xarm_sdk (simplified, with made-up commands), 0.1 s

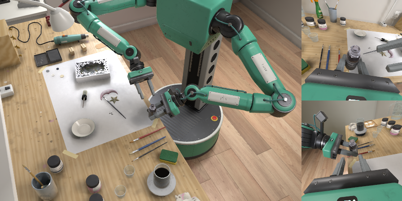R 517 114 939, 37 80 -47, 91 -42 0, 44. L 563 177 894, 73 -50 -46, -56 -83 1, 35. Camera 1183 724 1915, -50 -44 -75, -67 75 0
right.set_servo_cartesian([516.7, 113.7, 939.5, -179.7, -61.9, 64.8])
right.set_gripper_position(341)
left.set_servo_cartesian([562.7, 177.0, 893.8, 178.8, -62.4, -32.7])
left.set_gripper_position(268)

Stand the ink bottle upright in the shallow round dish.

right.set_servo_cartesian([516.8, 113.6, 939.5, -179.7, -61.9, 64.8])
left.set_servo_cartesian([546.4, 164.3, 886.8, 179.6, -62.5, -34.5])
left.set_gripper_position(250)
